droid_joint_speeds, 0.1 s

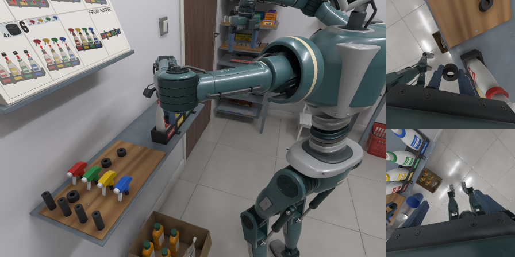R joints 114 2 -87 78 -67 98 -101, 411 69 355, 0 0 -100, 0 -100 0, 110. L joints 42 93 -49 114 89 -83 114, 338 450 150, -1 1 -100, 100 3 -1, 35. Torso joints 481. Base. Camera -356 733 611, 72 -40 -56, -48 -87 1

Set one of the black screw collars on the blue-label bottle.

[0.00, 0.00, 0.00, 0.00, 0.00, 0.00, 0.00, 0.00, 0.40, -0.88, 0.30, -0.14, -0.25, -0.91, 0.59, 0.76, 0.000, 0.000, 0.000, 0.00]
